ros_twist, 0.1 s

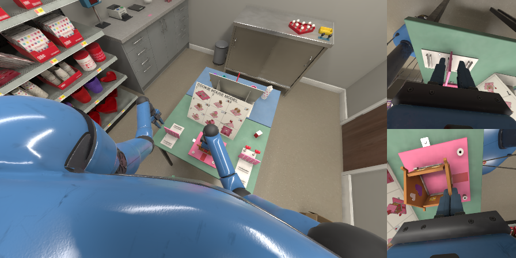R 405 33 130, 0 -1 -100, -99 17 0, 6. L 485 406 92, -6 -34 -94, 99 -17 0, 30. Base. Camera 92 21 913, 46 15 -87, 31 -95 0

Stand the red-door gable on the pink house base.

right_twist: {linear: {x: 0.023, y: -0.003, z: -0.027}, angular: {x: 0.04, y: 0.01, z: 0.00}}
right_gripper: {position: 0.000}
left_twist: {linear: {x: 0.000, y: 0.000, z: 0.000}, angular: {x: 0.00, y: 0.00, z: 0.00}}
left_gripper: {position: 0.030}
cmd_vel: {linear: {x: 0.000, y: 0.000}, angular: {z: 0.00}}
